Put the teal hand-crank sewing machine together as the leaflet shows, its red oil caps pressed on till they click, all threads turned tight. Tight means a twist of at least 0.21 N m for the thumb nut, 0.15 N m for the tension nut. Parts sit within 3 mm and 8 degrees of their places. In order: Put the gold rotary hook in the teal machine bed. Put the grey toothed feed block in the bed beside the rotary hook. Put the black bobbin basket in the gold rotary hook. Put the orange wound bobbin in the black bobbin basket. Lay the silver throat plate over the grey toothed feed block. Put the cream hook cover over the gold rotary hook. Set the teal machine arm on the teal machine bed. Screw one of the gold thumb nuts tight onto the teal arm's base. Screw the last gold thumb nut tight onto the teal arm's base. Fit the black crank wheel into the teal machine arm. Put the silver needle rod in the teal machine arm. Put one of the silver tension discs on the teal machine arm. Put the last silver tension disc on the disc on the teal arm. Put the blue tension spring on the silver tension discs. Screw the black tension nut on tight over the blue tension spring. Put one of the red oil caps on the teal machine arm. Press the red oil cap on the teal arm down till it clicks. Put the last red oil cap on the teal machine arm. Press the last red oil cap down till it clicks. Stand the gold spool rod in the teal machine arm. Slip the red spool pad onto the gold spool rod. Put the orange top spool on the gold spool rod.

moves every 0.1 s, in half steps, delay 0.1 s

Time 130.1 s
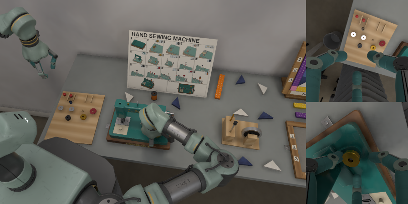C555 R502736375503598521407511464050t500465647i528516646m473516647e552679317 L391683422500600500575500566041t500529647i524486646m475486646e325635399

R434498456
R428498501t500507499e469504559
R439498541t500508499
R465496549t500506499
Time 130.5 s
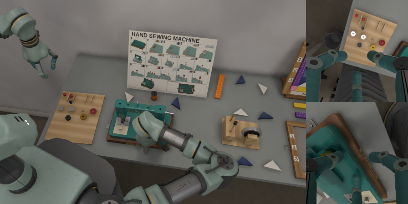C555 R495736368503598520407510465048t500468646i528516646m473516647e552680317 L391683422500600501575499566041t500529647i524486646m475486646e325635399

R483498534t500502500
Rt500499500
Rt500497500
hold
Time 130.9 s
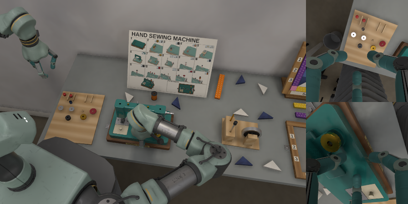C555 R492736375503598520407510464046t500470646i528516646m473516647e548680324 L391684423500600500575500566041t500529647i524486646m475486646e325635399

hold
R520498517
R541500533
R565500520
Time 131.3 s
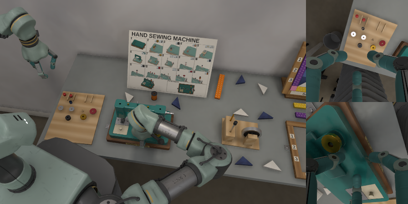C555 R493736375503598520407510464048t500468646i528516646m473516647e548680324 L391683422500600501575499566041t500529647i524486646m475486646e325635399

R571498489
R551498449t500497501
R517500424
R471500428
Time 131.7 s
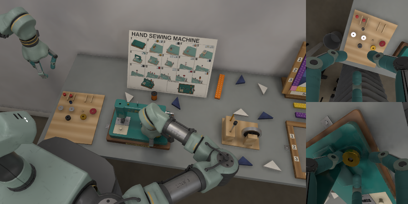C555 R502736375503598521407511464050t500465647i528516646m473516647e552679317 L391684423500600500575500566041t500529647i524486646m475486646e325635399

R434500453t500505500
R426498503t500507499
R438498545t500508499
R483498571t500506499
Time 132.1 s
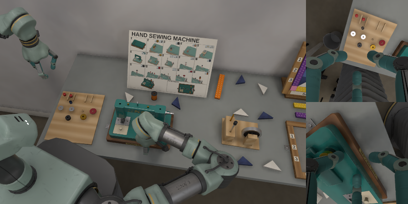C555 R495737368503598520407510465048t500467647i528516646m473516647e552680317 L391683422500600501575499566041t500529647i524486646m475486646e325635399

R527498567t500502500
R564498530t500499500
R575496487
R551498446t500498500
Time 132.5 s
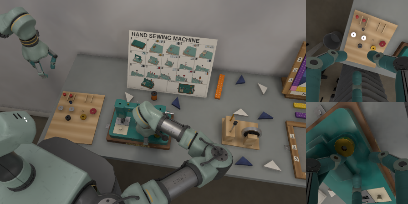C555 R498737378503598520407510464046t500470647i528516646m473516647e549680322 L391684423500600500575500566041t500529647i524486646m475486646e325635399

R514498424t500498500
R466500429
R434498456
R429500503t500507498
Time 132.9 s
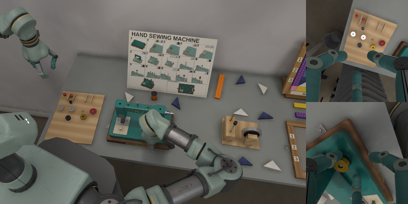C555 R501737369503598521407511465051t500462648i528516646m473516647e554679313 L391683422500600501575500566041t500529647i524486646m475486646e325635399

R439498541t500508498
R463498551t500505499
hold
Rt500499501
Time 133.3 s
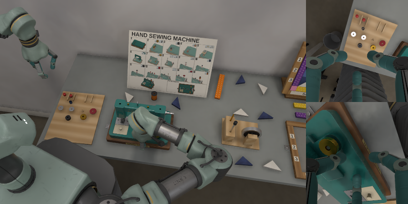C555 R492737374503598520407511464046t500470646i528516646m473516647e549681322 L391684422500600500575500566041t500529647i524486646m475486646e325635399

Rt500498501
hold
hold
R521498518t500499500
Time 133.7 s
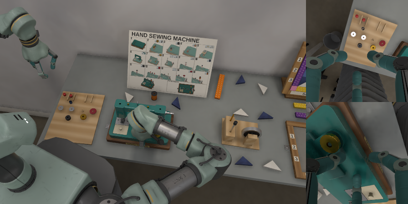C555 R492737374503598520407510464047t500469647i528516646m473516647e548681323 L391683422500600501575499566041t500529647i524486646m475486646e325635399

R542498534
R566498521
R572498487
R551498446
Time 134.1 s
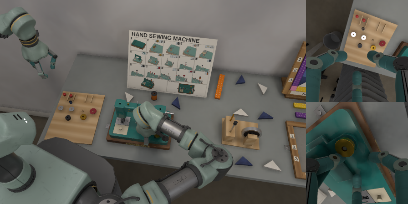C555 R498737378503598520407510464047t500469646i528516646m473516647e549680322 L391684423500600500575499566041t500529647i524486646m475486646e325635399

R517498421t500499500
R468498428
R432498455t500504499
R422498504t500506499
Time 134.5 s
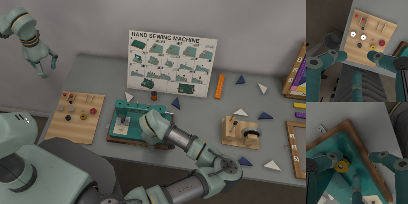C555 R501737369503598521407511465051t500463648i528516646m473516647e554680313 L392683422500600501575500566041t500529647i524486646m475486646e325635399

R438498548t500507499e459502575
R481498572
R527500567t500501500
R559498528t500499500
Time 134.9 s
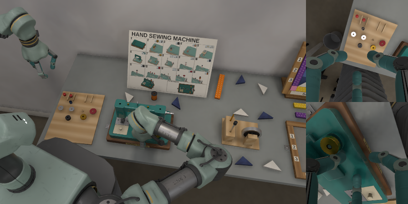C555 R493737375503598520407511464046t500470647i528516646m473516647e549681322 L391684423500600500575499566041t500529647i524486646m475486646e325635399

R572496490501498501500t500504500i497498500m504498500
R569494479499492501500t500503501i496497500
R557494483493484501500m504498500
R537496489487474501500t500501500i496497500m504498500
